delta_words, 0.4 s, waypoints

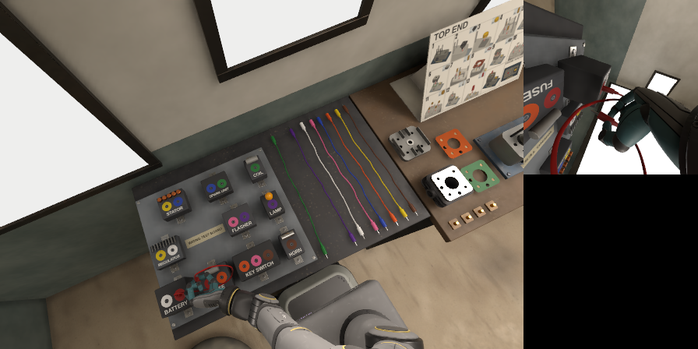R -226 774 11, -52 46 72, -84 -16 -52, 2, tips 14 27 90, 15 47 92, 6 37 54. Base. Camera 901, -6 93 36, 100 6 0

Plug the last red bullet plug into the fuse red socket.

R right 12 down 44 near 8 tipaway 10 tipright 1 close 2t500505498i501496498m500500500 B500500500
